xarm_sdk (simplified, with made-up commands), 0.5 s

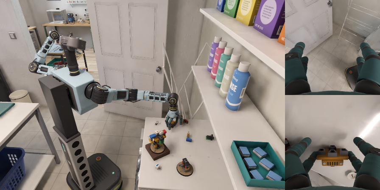R 479 -524 39, -4 -13 -99, -96 29 0, 88, tips 19 -52 131, 19 52 131, -19 41 133, -19 -41 132. L 319 417 457, 71 -22 -66, -31 -95 -2, 112, tips 19 66 131, 19 -66 131, -19 -66 131, -19 66 131. Base. Camera -407 -1055 958, 61 58 -54, 69 -73 -1
right.set_servo_cartesian([478.6, -524.0, 39.3, -179.9, -8.0, -106.6])
right.set_gripper_position(670)
right.move_thumb(18.7, -52.2, 131.0)
right.move_index(18.6, 52.0, 131.4)
right.move_middle(-18.6, 40.9, 132.7)
right.move_ring(-18.6, -41.0, 132.5)
left.set_servo_cartesian([319.0, 416.8, 456.8, -178.1, -48.3, -19.8])
left.set_gripper_position(850)
left.move_thumb(18.6, 66.1, 131.0)
left.move_index(18.6, -66.1, 131.0)
left.move_middle(-18.6, -66.1, 131.0)
left.move_ring(-18.6, 66.1, 131.0)
base.move(0.0, 0.0, 0.0)

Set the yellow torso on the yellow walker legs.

right.set_servo_cartesian([476.2, -528.0, 62.5, -179.7, -9.3, -106.4])
right.set_gripper_position(673)
right.move_thumb(18.7, -52.4, 130.9)
right.move_index(18.6, 51.6, 131.1)
right.move_middle(-18.6, 18.7, 130.9)
right.move_ring(-18.6, -18.9, 130.6)
left.set_servo_cartesian([319.1, 416.7, 456.8, -178.1, -48.3, -19.8])
base.move(0.3, 0.0, 0.0)
